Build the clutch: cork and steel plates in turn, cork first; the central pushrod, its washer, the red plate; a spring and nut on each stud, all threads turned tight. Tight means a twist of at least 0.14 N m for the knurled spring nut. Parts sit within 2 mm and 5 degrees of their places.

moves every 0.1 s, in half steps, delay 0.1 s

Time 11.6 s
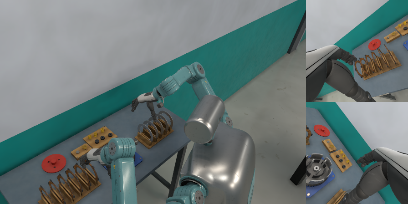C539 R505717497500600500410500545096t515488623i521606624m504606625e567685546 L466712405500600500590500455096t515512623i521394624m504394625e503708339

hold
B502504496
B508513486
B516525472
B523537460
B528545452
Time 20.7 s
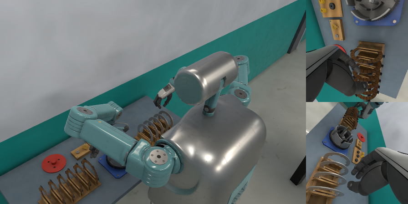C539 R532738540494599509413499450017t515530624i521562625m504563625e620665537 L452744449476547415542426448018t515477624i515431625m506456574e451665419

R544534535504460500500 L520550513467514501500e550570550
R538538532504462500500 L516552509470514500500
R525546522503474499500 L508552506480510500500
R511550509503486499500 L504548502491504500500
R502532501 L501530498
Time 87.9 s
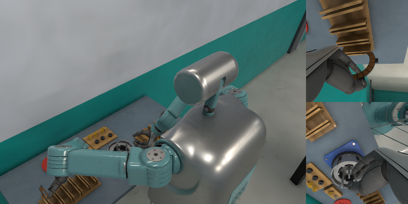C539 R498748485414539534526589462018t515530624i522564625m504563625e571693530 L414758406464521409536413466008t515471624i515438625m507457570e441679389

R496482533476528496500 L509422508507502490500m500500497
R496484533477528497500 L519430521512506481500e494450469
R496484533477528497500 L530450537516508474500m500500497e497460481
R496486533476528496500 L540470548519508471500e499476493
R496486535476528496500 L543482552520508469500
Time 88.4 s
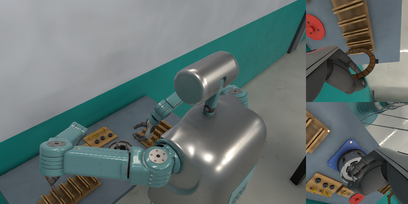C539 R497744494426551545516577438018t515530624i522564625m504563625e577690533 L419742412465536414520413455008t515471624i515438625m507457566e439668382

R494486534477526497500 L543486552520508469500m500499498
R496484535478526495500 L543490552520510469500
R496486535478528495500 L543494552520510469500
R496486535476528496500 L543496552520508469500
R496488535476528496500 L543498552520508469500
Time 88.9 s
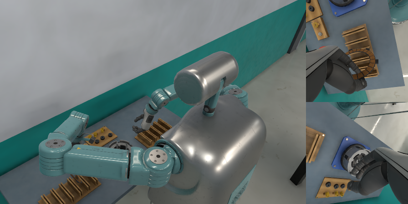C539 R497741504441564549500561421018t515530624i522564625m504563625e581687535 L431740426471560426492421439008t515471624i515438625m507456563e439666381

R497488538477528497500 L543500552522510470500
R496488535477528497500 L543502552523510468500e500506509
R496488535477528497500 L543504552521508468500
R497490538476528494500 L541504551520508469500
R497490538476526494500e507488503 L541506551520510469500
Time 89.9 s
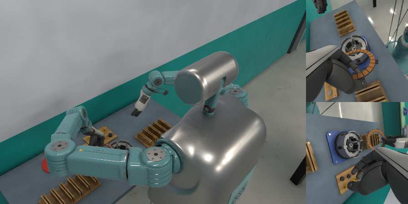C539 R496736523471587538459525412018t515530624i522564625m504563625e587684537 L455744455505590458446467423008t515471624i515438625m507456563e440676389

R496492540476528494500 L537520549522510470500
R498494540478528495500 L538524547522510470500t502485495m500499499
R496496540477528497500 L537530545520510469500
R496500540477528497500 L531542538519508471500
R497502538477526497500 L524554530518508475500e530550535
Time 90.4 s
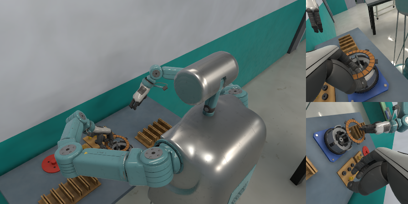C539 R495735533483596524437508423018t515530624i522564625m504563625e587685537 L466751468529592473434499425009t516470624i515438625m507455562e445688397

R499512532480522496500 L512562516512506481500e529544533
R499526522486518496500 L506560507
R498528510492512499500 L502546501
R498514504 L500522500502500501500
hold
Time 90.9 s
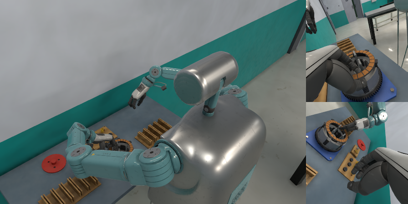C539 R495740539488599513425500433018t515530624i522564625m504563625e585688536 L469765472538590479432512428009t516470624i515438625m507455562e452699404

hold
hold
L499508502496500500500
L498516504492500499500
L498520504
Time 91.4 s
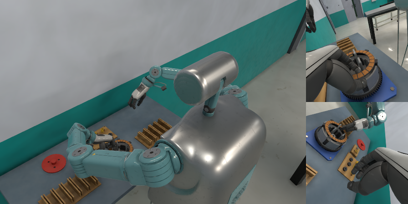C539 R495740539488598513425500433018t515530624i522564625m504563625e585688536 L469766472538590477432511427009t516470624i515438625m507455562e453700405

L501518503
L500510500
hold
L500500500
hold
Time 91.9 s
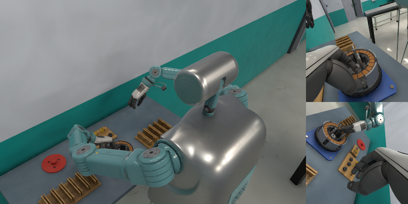C539 R495740539488598513425500433018t515530624i522564625m504563625e586688536 L469769472539589476432510427009t516470624i515438625m507455562e455702409

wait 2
Lt500493498i501508498
Lt500501500i500501500
Li500499500
Lt500501500i500498500
Lt500501500i500498500
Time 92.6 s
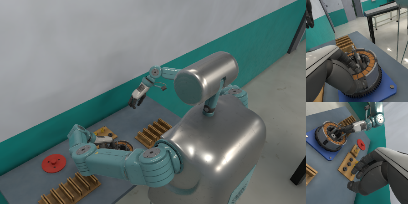C539 R495740539488598513425500433018t515530624i522564625m504563625e586688536 L469769472539589476432510427011t516472624i515436626m507455562e455702409

Lt500502500i500497500
Lt500505500i500493500m500501504
Lm500501506
Lt499504501
Lm499500506
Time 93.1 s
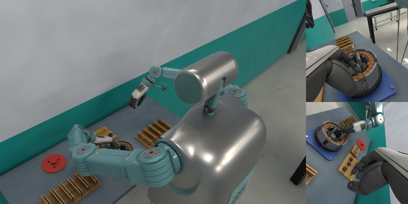C539 R495740539488598513425500433018t515530624i522564625m504563625e586688536 L469769472539589476432510427018t516476624i515430626m507456566e455702409

L500488500m499500506
L500464500m499501505
L498446499
L500442500m500500502
L500446500e480470485
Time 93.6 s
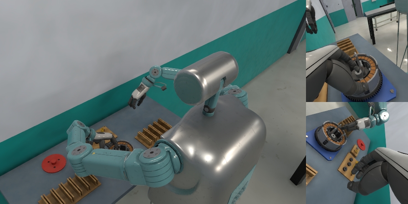C539 R495740539488598513425500433018t515530624i522564625m504563625e586688536 L469761472539589476432510427020t515478625i515428626m506457573e452699406

L500456500e482474490
L500472500e490484493
L500488500
hold
hold
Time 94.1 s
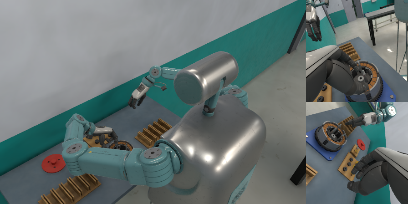C539 R495740539488598513425500433018t515530624i522564625m504563625e586688536 L469753472539589476432510427020t515478625i515428626m506456574e449694403

hold
Lt500504500i500495501
Lt500514501i499484501
Lt500526500i500477500
Lt500527499i500472497
Lt500523497
hold
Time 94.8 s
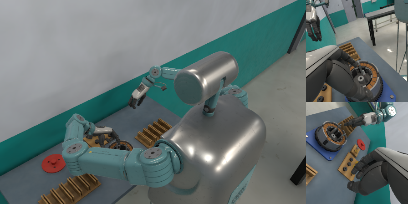C539 R495740539488598513425500433018t515530624i522564625m504563625e586688536 L469753472539589476432510427054t515500626i515406626m506456574e449694403

hold
hold
Li500499500
Rt500499500i499502500
Rt500490502i499512502m500493494
Rt500475502i497527502m501482477
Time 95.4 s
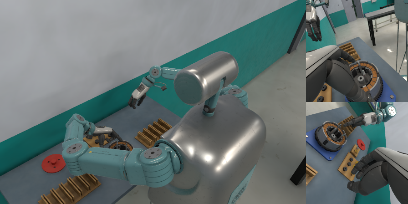C539 R495740539488598513425500433018t515530624i521564625m504563625e586688536 L469753472539589476432510427073t515513623i515394623m506456574e449694403

Rt500466500i495536499m502482462
Rt501467497i495529496m502490460
Ri497517496m501499473
Rm500500487
Rt500496499i499504499m500499494
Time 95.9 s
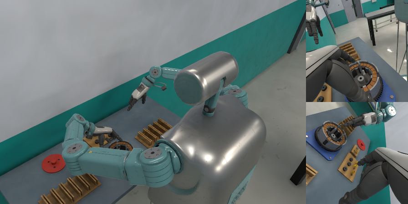C539 R495740539488598513425500433066t515492624i516602625m506545580e586688536 L469753472539589476432510427073t515513623i515394624m506456574e449694403

hold
hold
R497496501498514499500t500509501i500497501 L482496505500486504500t500496501i500504501
R493490501496528498500t500514501i500491501 L463494510499470508500t500490502i500509502
R490488502496534498500t500515501i500486502e507486505 L454492510498464510500t500488501i500511501
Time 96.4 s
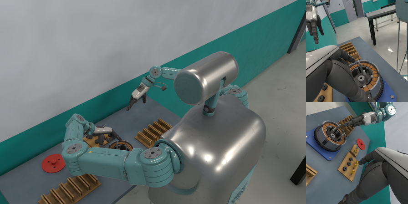C539 R495740539489599513423500436070t515490623i515605624m506544574e586688536 L468753473539589477435509425071t515512623i515395624m506456574e448693402

R490488502496536498500t500513500i500486500e507484505 L457492509499464513500t500487500i500513498
R490488502496536498500t500513500i500488500 L457492509499466513500t500489495i500512493
R490490502496536500500t500514500i500489500 L456490511500464511500t500489489i500513486
R490490502496536500500t500515500i500487500 L456492511498464510500t501488483i501512484
R492488503496534498500t500512500i500488500 L456492511497466512500t500491486i501510489
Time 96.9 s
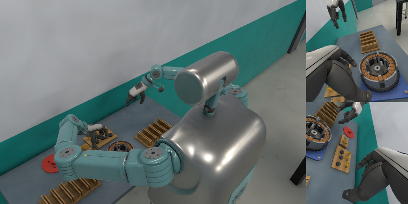C539 R492736540494599512406499465038t515512624i515585625m506544574e587685537 L455750476535593488462503407042t515493621i515416619m506456574e444689394

R492488503496534498500t500509500i500488500 L458492512499466513500t501489491i502510495
R490490502496534498500t500498500i500498500 L458492512500464511500t501489497e489474484
R490490502496536498500t500504499i500493499m500500499 L456492511500464511500t501490499
R492490503496534498500t500502500i500496500m500500501 L456492511497466512500t500498500i500504500
R495494502498520499500m500500501 L458492512497466512500t500501500
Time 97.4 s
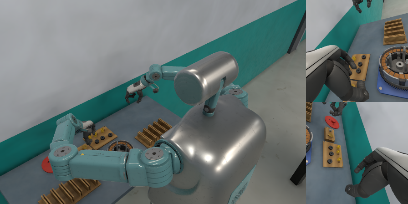C539 R490734541499600510400500496021t515521624i515572625m506543574e586683537 L443749480528596497494498400018t517477607i517430608m506456574e442683390

Rt500501500i500499500m500500501 L458492512499464513500t500502500i500502500
Rt501508498i501492498m500500498 L458492512499464513500t500497500
Rt500501500i500498500m500500499 L458492512498466510500t500499499i500503499m500500499
Rt500506499i500493499m500500498 L458492512498466510500t500499500i500501500m500501500e499472517
R500500500t500509498i501490498m500500497 L457492514499464513500t500499499i500502499
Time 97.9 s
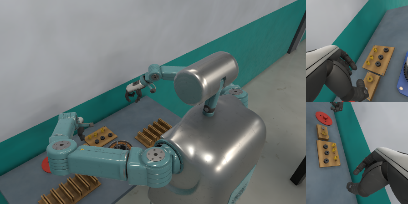C539 R490733541501600509400500505010t516529623i516564624m506543573e585683537 L431747483518598502526497404016t517475607i517433608m506456574e441677391

Rt499498501i499503501m500500501 L458492512499464513500t501498500i500499500
L462492512500468511500
L475496507499480506500m500499500
Ri500503500 L490498502
hold
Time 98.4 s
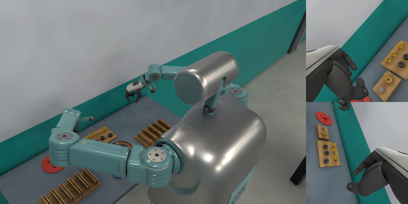C539 R490733541501600509400500505013t515527624i515567626m506543574e585683537 L421745486508600505552500415013t518474606i517433607m506457574e441673395

hold
L502502501
R500508500e500514500 L502510501e500522496
R500522500e501538498 L500522500e498550490
R500538500e499560497 L498536499e497572488
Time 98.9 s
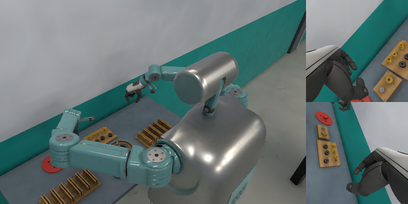C539 R490734541501600509400500505014t515526625i516567625m506543574e585684537 L421746486507600504552500415014t518473606i517433607m506456574e441674395

R499546502e499568497 L498546499e498582490
R500552500e499570497 L500554500e499584493
R500546500500500500500e498562499 L500548500e498574495
R500542500e497556501 L500542500e497564497
R500540500e497554501 L500540500e497560497
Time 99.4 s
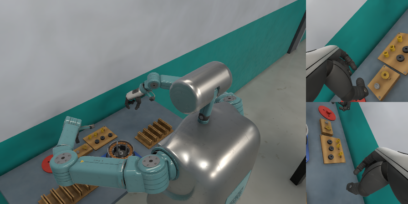C539 R490747541501600509400500505014t515526625i516567625m506543574e585701537 L421759486507600504552500415014t518473606i517433607m506456574e441695393

R500538500e498552504 L500538500e497558497
R500540500e497554503 L500540500e497560497
R500542500e497554503 L500542500e496560498
R500540500e497554503 L500540500e496560498
R500536500e498552504 L500538500e496560498
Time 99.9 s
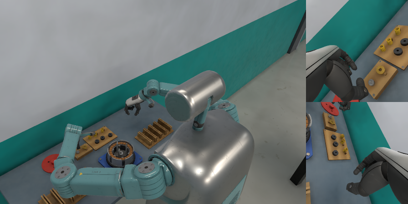C539 R490758541501600509400500505014t515526625i516567625m506543574e585715537 L421770486507600504552500415014t518473606i517433607m506456574e440711392

R500540500e497554503 L502538501e498562499
R500540500e497556503 L500538500e501566498
R500532500e497556503 L500532500e499566497
R500520500e497548503 L500520500e498558499
R501506498e496528500 L500506500e503536499
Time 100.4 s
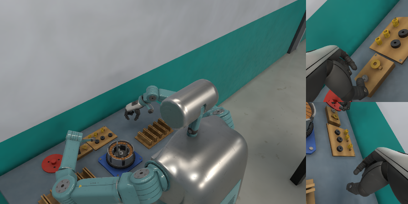C539 R490767541501600509400500505014t515526625i516567625m506543574e584730538 L421779486507600504552500415014t518473606i517433607m506456574e440728391

Le504514502
hold
L500502500500498500500
hold
L500506500
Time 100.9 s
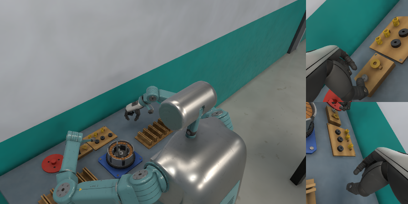C539 R490767541501600509400500505014t515526625i516567625m506543574e584734538 L421779486507600505553500415014t518473606i517433607m506456574e440733391

L502524501
L504540502
L502540501
L500528500
L501514498
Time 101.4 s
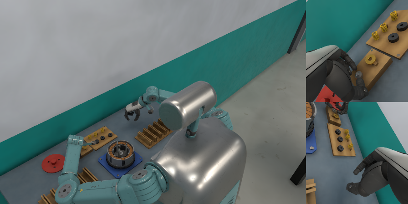C539 R490767541501600509400500505014t515526625i516567625m506543574e584734538 L421786486507600505553500415014t518473606i517433607m506456574e441735391

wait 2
L500502500
Lt500496501i500504501
hold
Lt500496500i500505500
L500504500t500497500i501505500
Li501505500
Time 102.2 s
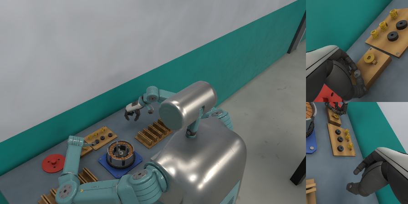C539 R490767541501600509400500505014t515526625i516567625m506543574e584734538 L421787486507600505553500415009t518470607i518436608m506456574e442736391

Lt500498500i501505500
Lt500501499i500501499
Lt500499498i500502498m500500498
L501502498t500498498i500503498m500500497
Lt500496499i500504499m500500497
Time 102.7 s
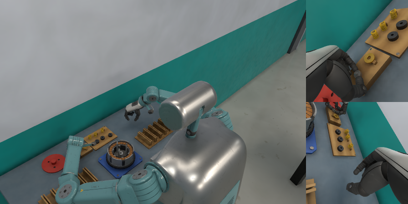C539 R490767541501600509400500505014t515526625i516567625m506543574e584734538 L421787486507600505553500415007t518469606i518439607m506456574e442736391

Lm500500497
Lm500500497
L500502500m500500497
Lm500500497
Lm500500497
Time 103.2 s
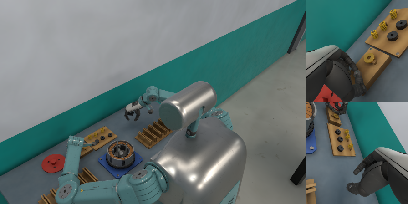C539 R490767541501600509400500505014t515526625i516567625m506543574e584734538 L421787486507600505553500415005t518468606i518439608m506456569e442736391

L500498500
L500494500m500500497
L500488500
L500482500
L500480500m500499498
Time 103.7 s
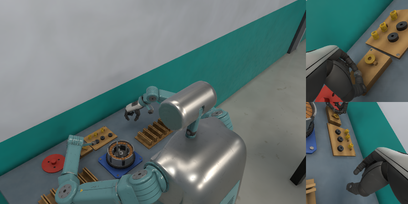C539 R490767541501600509400500505014t515526625i516567625m506543574e584734538 L421785486507600505553500415005t518468606i518439608m506456565e441736391

L500478500
L503470499500506500500
L509456500500512500500
L522450501500520500500
L538454499500528500500
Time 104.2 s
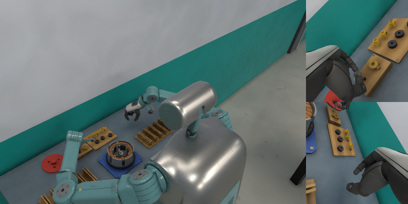C539 R490767541501600509400500505014t515526625i516567625m506543574e584734538 L423777486507600504548500412005t518468606i518439608m506455563e440733391

L547460497500534500500
L552464496500536500500
L554464497499538497500
L554466497499538497500
L554468497500536500500
